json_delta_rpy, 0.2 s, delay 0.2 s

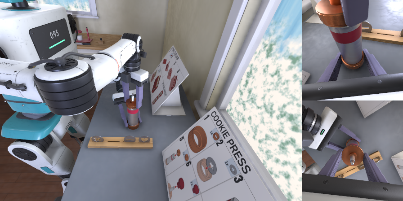R 421 -16 954, 0 1 -100, 83 -56 0, 61. L 421 -17 820, 38 -72 -57, -89 -47 0, 61. Base. Camera 500 -526 1368, 1 79 -61, 100 4 6

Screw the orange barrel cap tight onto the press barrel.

{"right": {"position": {"x": 0.0, "y": 1.0, "z": 0.0}, "rotation": {"roll": 0.0, "pitch": 0.0, "yaw": -11.0}, "grip": 0.43}, "left": {"grip": 0.40}}
